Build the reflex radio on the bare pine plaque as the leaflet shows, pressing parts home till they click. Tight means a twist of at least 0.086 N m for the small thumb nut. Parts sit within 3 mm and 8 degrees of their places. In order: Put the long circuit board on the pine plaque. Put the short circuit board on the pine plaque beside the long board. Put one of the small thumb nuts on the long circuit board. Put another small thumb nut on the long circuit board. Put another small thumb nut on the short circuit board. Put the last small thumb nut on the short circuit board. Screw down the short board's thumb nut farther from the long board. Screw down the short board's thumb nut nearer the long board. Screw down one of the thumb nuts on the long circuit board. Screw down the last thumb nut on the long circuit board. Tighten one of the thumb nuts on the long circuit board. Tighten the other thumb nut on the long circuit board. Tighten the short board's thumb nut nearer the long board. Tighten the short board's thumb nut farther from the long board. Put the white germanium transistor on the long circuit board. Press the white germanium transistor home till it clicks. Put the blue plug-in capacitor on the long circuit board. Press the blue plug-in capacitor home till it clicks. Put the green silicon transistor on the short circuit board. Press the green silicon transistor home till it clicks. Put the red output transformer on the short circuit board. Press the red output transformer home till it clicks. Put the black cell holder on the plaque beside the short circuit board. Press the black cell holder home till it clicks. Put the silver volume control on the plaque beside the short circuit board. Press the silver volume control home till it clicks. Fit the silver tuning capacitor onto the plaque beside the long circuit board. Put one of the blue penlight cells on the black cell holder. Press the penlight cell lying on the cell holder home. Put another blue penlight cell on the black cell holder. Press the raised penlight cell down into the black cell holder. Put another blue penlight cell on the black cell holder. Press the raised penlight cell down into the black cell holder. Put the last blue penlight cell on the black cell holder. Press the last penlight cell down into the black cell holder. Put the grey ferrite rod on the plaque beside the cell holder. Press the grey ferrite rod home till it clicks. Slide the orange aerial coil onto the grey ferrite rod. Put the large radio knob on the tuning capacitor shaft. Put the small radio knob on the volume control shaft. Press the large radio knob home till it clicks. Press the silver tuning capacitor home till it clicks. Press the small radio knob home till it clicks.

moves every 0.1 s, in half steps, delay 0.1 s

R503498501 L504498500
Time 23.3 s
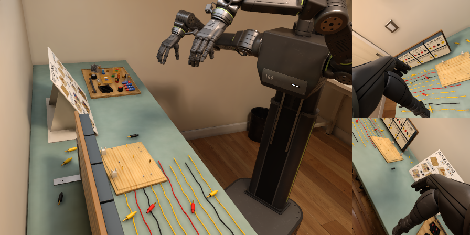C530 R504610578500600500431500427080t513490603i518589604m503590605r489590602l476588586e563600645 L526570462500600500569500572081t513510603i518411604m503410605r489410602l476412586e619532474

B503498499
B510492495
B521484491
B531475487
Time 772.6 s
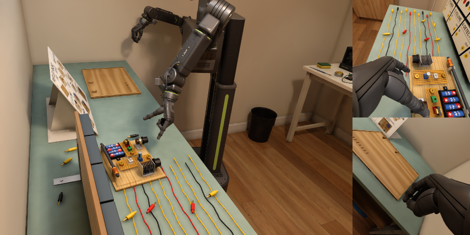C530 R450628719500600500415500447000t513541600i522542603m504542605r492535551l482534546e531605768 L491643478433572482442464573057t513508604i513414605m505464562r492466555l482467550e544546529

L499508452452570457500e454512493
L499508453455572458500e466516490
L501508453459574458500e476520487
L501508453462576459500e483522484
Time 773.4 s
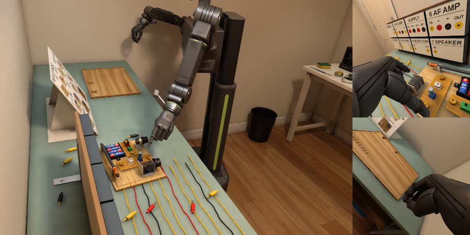C530 R450628719500600500415500447000t513541600i522542603m504542605r492535551l482534546e531605768 L491646462459590488513519597057t513508604i513414605m505464562r492466555l482467550e535552526

L504508462482566469500e574548466
L504506467484558472500e607566463
L503504470486548476500e583560470
L503504474488542481500e531540481
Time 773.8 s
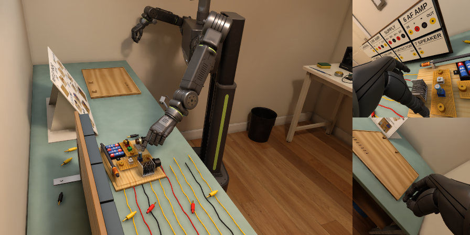C530 R450628719500600500415500447000t513541600i522542603m504542605r492535551l482534546e531605768 L491648456472596492552523582057t513508604i513414605m505464562r492466555l482467550e546559520

L502506477492536484500t500499500e473514491
L501506484495534485500e445502496
L500508487497532486500e441502498
L500510487497532486500e445510496
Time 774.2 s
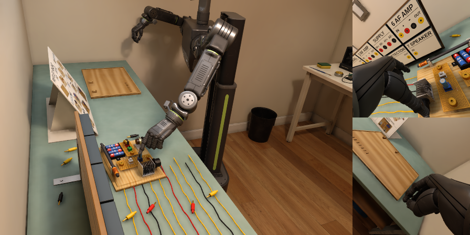C530 R450628719500600500415500447000t513541600i522542603m504542605r492535551l482534546e531605768 L491649452480598492572521566057t513508604i513414605m505464562r492466555l482467550e545563518

L501518484497534484500e448526490
Rm500504502 L503526483497536486500e455538486
L503524487497526490500e471534487
L504514494499516494500e486520494
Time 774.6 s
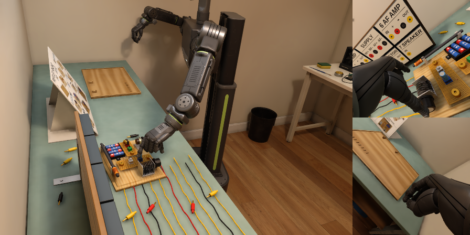C530 R450628719500600500415500447000t513541600i522542603m504542605r492535551l482534546e531605768 L491652449486599494584515552056t513507604i513414605m505464562r492466555l482467550e538568516

hold
hold
Lt501501500
Lt500501500
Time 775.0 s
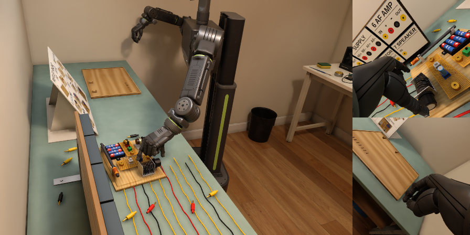C530 R450628719500600500415500447000t513541600i522542603m504542605r492535551l482534546e531605768 L492653448488599494587514547056t513507604i513414605m505464562r492466555l482467550e537569516

Rt495493502 L500502500
L501514502
L501528502498498501500
L501538502
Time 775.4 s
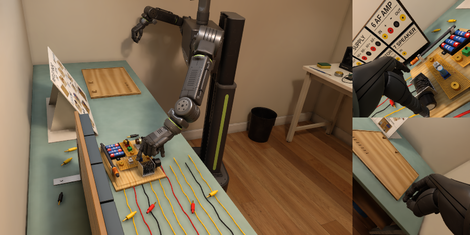C530 R450628719500600500415500447000t513541599i522542603m504542605r492535551l482534546e531605768 L491654448488599494587513548057t513508604i513414605m505464562r492466555l482467550e537569516

L501538502
L503528501
hold
hold
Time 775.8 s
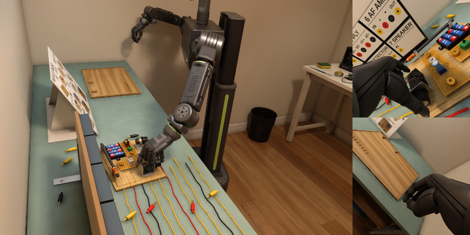C530 R450628719500600500415500447000t513541599i522542603m504542605r492535551l482534546e531605768 L491660448488599493587514548057t513508604i513414605m505464562r492466555l482467550e538573514

Rm501503501
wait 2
Lt500496501i500505501
L501500502t500494501i500506501
L503500501t500494500i500506500
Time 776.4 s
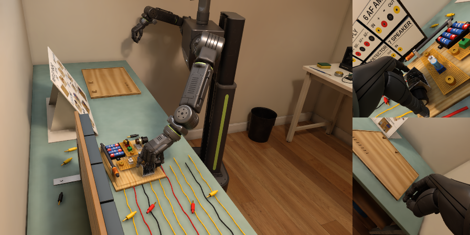C530 R450628719500600500415500447000t513541600i522542603m505542605r492535551l482534546e531605768 L491661448488599493587514548056t513507604i513415605m505464562r492466555l482467550e539574514

L504502503i500499500
Lt500501500i500501501
L505502502t500487502i501517502m500500499r500500499
Lt502463498i503541497m500500497r500500498l501500498
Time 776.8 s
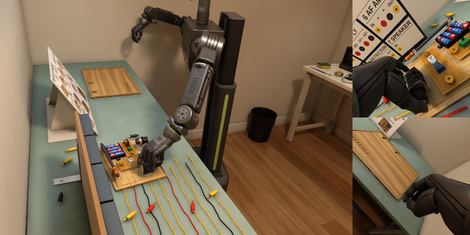C530 R450628719500600500415500447000t513541600i522542603m505542605r492535551l482534546e531605768 L492661449488599493586514548051t513503605i512415605m505464562r492466555l482467550e539574514

L505502502t504443486i506560485r500500497
Rt495493502 L506504504t505438481i506562480m500500497
Lt505438479i506559479m500500497r500500498l500500498
L503504501t505442479i507562478r500500498l500500498
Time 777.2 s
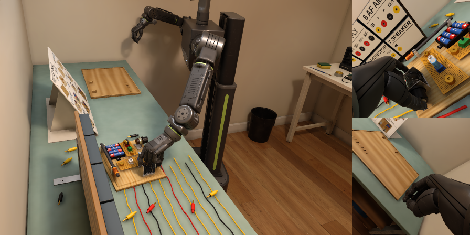C530 R450628719500600500415500447000t513541600i522542603m505542605r492535551l482534546e531605768 L492661449488599493587514548043t513497606i512419605m505464559r492466553l482467548e539574514

Lt505445480i507564478m500500497r500500498
Lt506447481i507566479r500500498l500500498
Li507567479m500500497r500500498
Lt506449481r500500498l500499498
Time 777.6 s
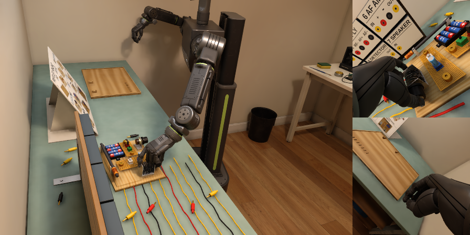C530 R450628719500600500415500447000t513540599i522542603m505542604r492535551l482534546e530605768 L493661449488599493587514548040t512492606i513415602m505464556r492466551l482466546e539574514

Rm500504502 Lm500500498r500499498
Lm500499498
Lr500499499l500499499
Lm500499499r500499499
hold
Lt505453485i507563484
Lt502477497i502535500
Lt500501500i500500501
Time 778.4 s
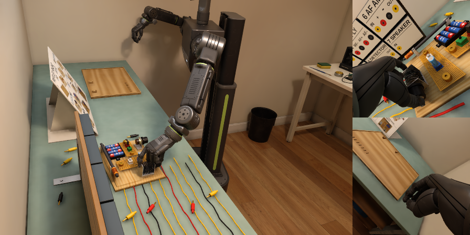C530 R450628719500600500415500447000t513540599i522542603m504542605r492535551l482534546e531605768 L493661449488599493587514548041t512492606i512415602m505462553r492465548l482465543e539574514

Li500498500
Lt500499500i500496499
Rm500503501 Lt500499500i500497499
Lt500502499i500496499
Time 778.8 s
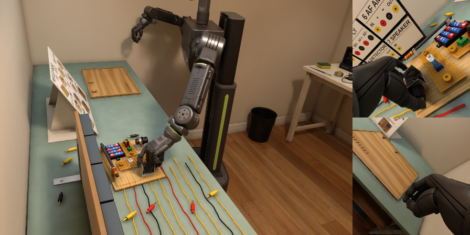C530 R450628719500600500415500447000t513540599i522542603m504542605r492535551l482534546e531605768 L492662449488599493587514548046t512496605i512413602m505462553r492465548l482465543e539574514

Lt501508498i501496500m500501504r500501504l500501501
Lt501514498i501497501m500500505r500501503l501502503
Li501500502m500500505r500501506l501502505
Lt500506500m500500505
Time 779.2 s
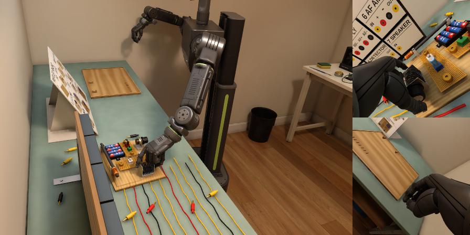C530 R450628719500600500415500447000t513540599i522542603m504541604r492535551l482534546e531605768 L492662449488599493587514548058t513506604i512407602m505463556r492466550l482466545e539574514

Li500503501m500500504r500500504
Li500503501m500501504l500500501
L503486501t500499500l500500502
L503468501t500499500i500502501
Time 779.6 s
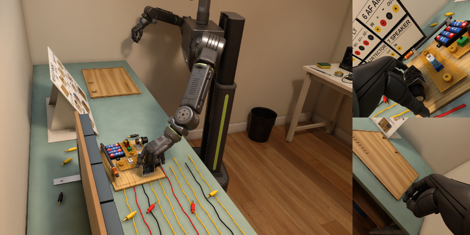C530 R450628719500600500415500447000t513540599i522542603m504542604r492535551l482534546e531605768 L492662449488599493587514548060t512509604i513410603m505463561r492466555l482467548e539574514

L503452501i500502501
L502446504i500501500
Ri499499500 L501454502
hold
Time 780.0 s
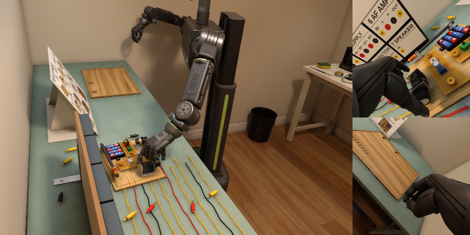C530 R450628719500600500415500447000t513540599i522542603m504542604r492535551l482534546e531605768 L492656449488599493587514548057t513508604i513412604m505464562r492466555l482467550e539570515

Li500499500
hold
hold
hold
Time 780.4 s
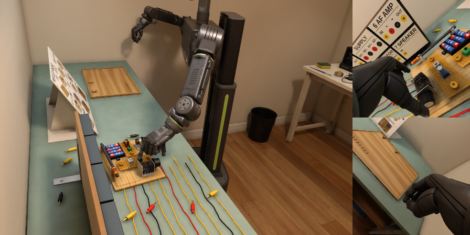C530 R450628719500600500415500447000t513540599i521542603m504541604r492535551l482534546e531605768 L492653449488599493587514548056t513508604i513414605m505464562r492466555l482467550e538568516

Li501500500m500500506
Lt500501500i504499500m499493523
Lt500502500i506498500m499470539
Lt500502499i506498499m500457536
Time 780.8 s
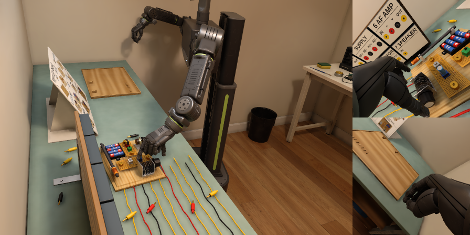C530 R450628719500600500415500447000t513540599i521542603m504541604r492535551l482534546e531605768 L492653449488599493587514548058t512509604i515413605m504462576r492466555l482467550e538568516

Lm501457520
Lt500501500m501472505
Lm500484500
hold
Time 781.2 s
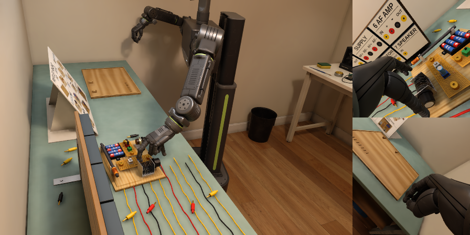C530 R450628719500600500415500447000t513540599i521542603m504541604r492535551l482534546e531605768 L492653449488599493587514548081t512510603i520415605m505414605r492466555l482467550e538568516

Lt500495501i500502500m500505500
L500498500501500497500i500503500m500505500
Rt495493502 L497496499503500496500t500494501i500502500
Ri501500500 L495496498505502496500t500494501i501499499m500505500
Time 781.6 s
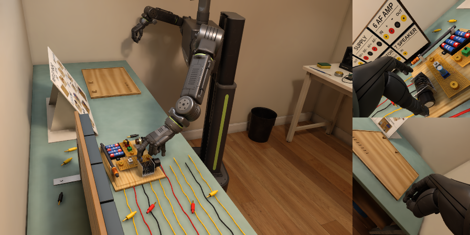C530 R450628719500600500415500447000t513540599i521542603m504541604r492535551l482534546e531605768 L492653449488599494587513548075t513506604i519420607m505416605r492466555l482467550e538568516

L494496496504502494500t500494500i501497498
L494496496i501497498m500505500
L494496496502500495500t500497500i500492498m500505500
Ri499500500 L494496496504500494500t500495500m500505500
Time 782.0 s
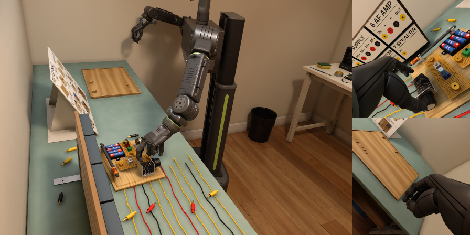C530 R450628719500600500415500447000t513540599i522541603m504541604r492535551l482534546e531605768 L491652448491600495587510548066t513499605i520421607m505421605r492466555l482467550e534568516

L494496496504500494500t500495500m500505500
L494496496504500494500m500505500
L494496496t500496500m500505500
Ri500499500 L494496496502500495500t500496500m500505500
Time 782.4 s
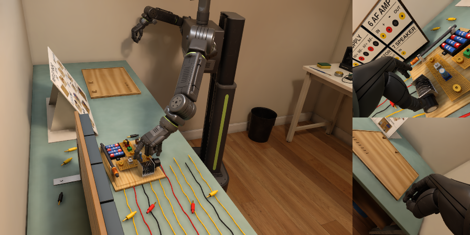C530 R450628719500600500415500447000t512539600i521542603m504542604r492535551l482534546e531605768 L490652447495600498588506548061t513494605i520413605m505428605r492466555l482467550e530569517

L494496496504500494500t500496500m500505500
L494496496t500496500m500505500
Rt501513495i498494497m500493496l501500501 L494496496505500496500t500496500m500505500
Rt506533480i495485492m499483489 L494496496505500496500t500496500m500505500
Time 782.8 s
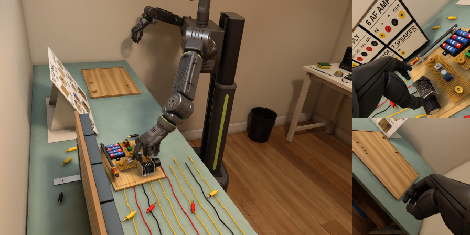C530 R450628719500600500415500447000t508534601i521541603m504545606r492535551l482534546e531605768 L489652447498600499588503548055t513490605i520413605m505433605r492466555l482467550e527570517

Rt509542465i493480487m498477482r500500498l500500499 Lt500496500m500505500
Rt507532475i496487492m498480486 L497498499501500497500m500505500
Rt505523483i500494497m498482489l500500498 L500498500t500497500m500505500
Rt504511493i501502501m498483491r500501498l500501498 Lt500497500m500505500
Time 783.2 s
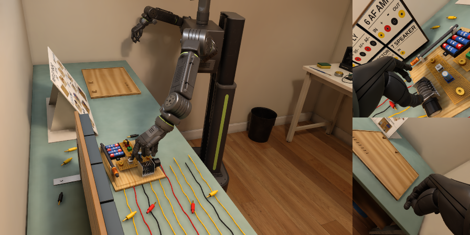C530 R450628719500600500415500447000t509549595i516529598m506548607r492535549l482534545e531605768 L488651446500600501588500548047t513486605i520413605m505440605r492466555l482467550e525571517

Rt502502500i502504502m498487494r500501498 Lt500497500m500505500
Rt501495504i503507503m498491496l500501498 Lt500497500m500505500
Rt500488507i505510504m499495498r500501498 Lt500497500m500505500
Rt500487507i504510504m502496499 Lt500497500m500505500
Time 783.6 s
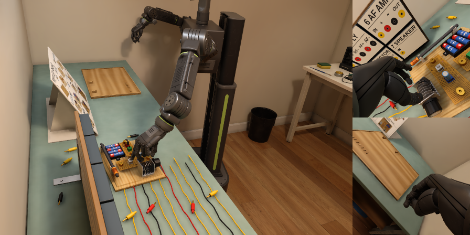C530 R450628719500600500415500447000t508546597i518534600m503548607r492536547l482535543e531605768 L488651446500600501588500548041t513483605i520413605m505445605r492466555l482467550e525571517

Rt500490505m501496498r500500501l500500501 Lt500497500m500505500
Rr500499503l501499502 Lt500497500m500505500
Rt500502499i499499500m500496498l501499503 Lt500497500
Rt503524485i496488495m499486491r500499503 Lt500497500
